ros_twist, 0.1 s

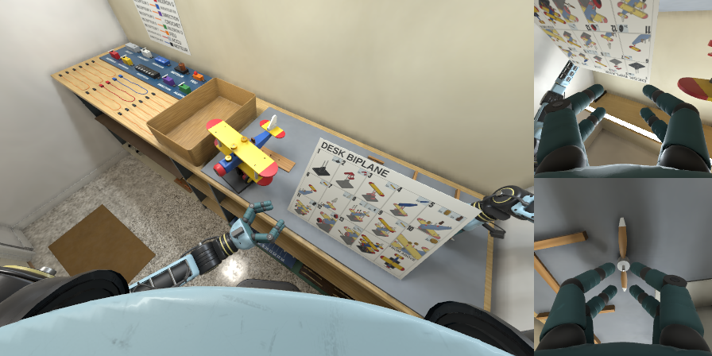R 393 -578 46, 9 11 -99, -77 64 0, 19, tips 18 -18 131, 19 17 131, -19 17 131, -19 -17 131. L 326 0 174, 56 -81 17, 82 56 -2, 50, tips 18 33 131, 19 -33 131, -19 -33 131, -19 33 131. Base. Head 5 57. Camera 121 4 693, 54 4 -84, 8 -100 0

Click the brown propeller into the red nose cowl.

right_twist: {linear: {x: 0.013, y: 0.015, z: -0.001}, angular: {x: 0.00, y: 0.00, z: 0.00}}
right_gripper: {position: 0.019}
right_thumb: {thumb_x: 0.000, thumb_y: 0.000, thumb_z: 0.000}
right_index: {index_x: 0.000, index_y: 0.000, index_z: 0.000}
right_middle: {middle_x: 0.000, middle_y: 0.000, middle_z: 0.000}
right_ring: {ring_x: 0.000, ring_y: 0.000, ring_z: 0.000}
left_twist: {linear: {x: 0.000, y: 0.000, z: 0.000}, angular: {x: 0.00, y: 0.00, z: 0.00}}
left_gripper: {position: 0.050}
left_thumb: {thumb_x: 0.000, thumb_y: 0.000, thumb_z: 0.000}
left_index: {index_x: 0.000, index_y: 0.000, index_z: 0.000}
left_middle: {middle_x: 0.000, middle_y: 0.000, middle_z: 0.000}
left_ring: {ring_x: 0.000, ring_y: 0.000, ring_z: 0.000}
cmd_vel: {linear: {x: 0.000, y: 0.000}, angular: {z: 0.00}}
head: {pan: 0.00, tilt: 0.00}
